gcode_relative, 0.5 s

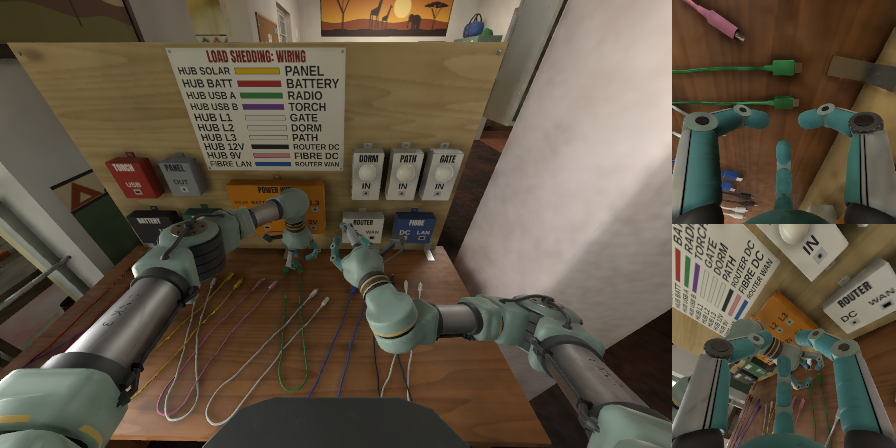R 543 -23 260, 95 31 0, 5 -16 -99, 31, tips 0 -24 146, 20 12 147, -20 12 147. L 664 122 51, 6 0 -100, 78 63 5, 36, tips 0 26 133, 22 -13 133, -22 -13 133. Base. Head 0 36. Camera 115 0 608, 81 0 -59, 0 -100 0

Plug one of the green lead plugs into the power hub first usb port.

T1 G91 G1 X0.0 Y0.0 Z0.0 A0.0 B0.0 C0.0 S31.3
T2 G91 G1 X1.9 Y5.6 Z-14.6 A0.0 B0.6 C0.5 S36.0
